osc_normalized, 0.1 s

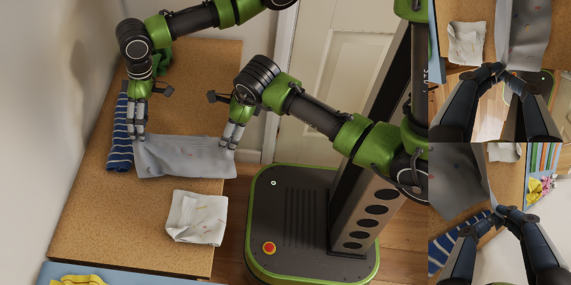R 525 116 872, 0 72 -70, 0 70 72, 0, tips 0 -3 145, 12 3 147, -12 3 148. L 303 115 873, 27 30 -91, -1 -95 -31, 0, tips 0 4 145, 12 -4 148, -12 -2 146. Base. Camera 232 682 1697, 10 -56 -82, -99 -14 -3

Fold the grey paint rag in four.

[-0.002, -0.038, -0.036, -0.017, 0.001, 0.000, 1.00, 0.000, 0.000, 0.000, 0.000, 0.000, 0.000, 0.000, 0.000, 0.000, 0.005, -0.042, -0.041, 0.002, 0.010, 0.002, 1.00, 0.000, 0.000, 0.000, 0.000, 0.000, 0.000, 0.000, 0.000, 0.000, 0.000, 0.000, 0.000]
